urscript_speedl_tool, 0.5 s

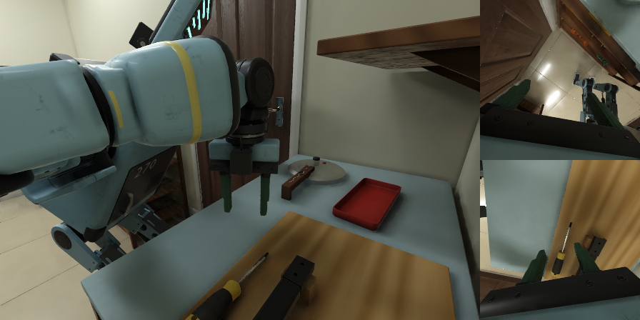R 3 208 340, -2 100 -3, 98 1 -19, 54. L -15 155 1024, 0 100 0, -24 0 -97, 110. Base. Camera 349, -1 33 94, 100 3 0

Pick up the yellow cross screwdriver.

speedl(in_tool([-0.130, -0.022, 0.094, 0.01, -0.02, 0.85]), a=5) # right
rq_move(129) # right
speedl(in_tool([0.000, 0.000, 0.000, 0.00, 0.00, 0.00]), a=5) # left
rq_move(0) # left
set_base([0.000, 0.000, 0.000])
